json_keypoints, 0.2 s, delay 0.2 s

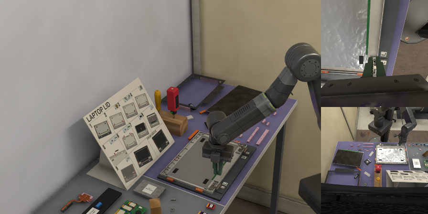R 246 451 64, 0 -1 -100, -67 -74 0, 7. Base. Camera -906 1013 1142, 82 -25 -52, -33 -94 -7
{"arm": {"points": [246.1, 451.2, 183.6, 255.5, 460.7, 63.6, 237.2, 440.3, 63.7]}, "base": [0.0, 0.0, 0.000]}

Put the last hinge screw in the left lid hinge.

{"arm": {"points": [216.8, 493.0, 169.6, 227.3, 501.0, 49.6, 207.0, 484.9, 49.5]}}
